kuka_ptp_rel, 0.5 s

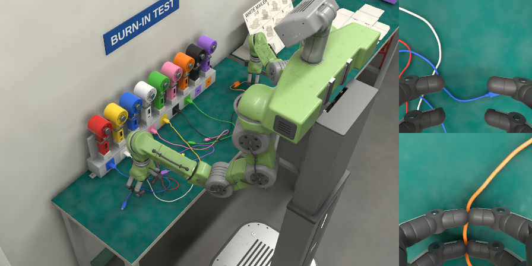R joints 39 25 31 29 145 105 -7, 485 -537 11, -3 -1 -100, -42 91 0, 0, tips 18 -4 130, 18 9 131, -18 7 132, -18 -7 132. L joints 22 -16 52 80 114 155 2, 426 338 110, 0 0 -100, 0 100 0, 38, tips 18 27 131, 18 -27 131, -18 -27 130, -18 27 130. Torso joints 752. Base. Camera -345 1065 1531, 40 -55 -73, -79 -61 3

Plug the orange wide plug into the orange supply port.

R: PTP_REL {A1 1.87, A2 -4.13, A3 3.07, A4 2.47, A5 -0.96, A6 2.14, A7 0.87}
L: PTP_REL {A1 0.05, A2 -0.11, A3 0.07, A4 0.08, A5 0.00, A6 0.02, A7 -0.06}
L: GRIP(38.4)
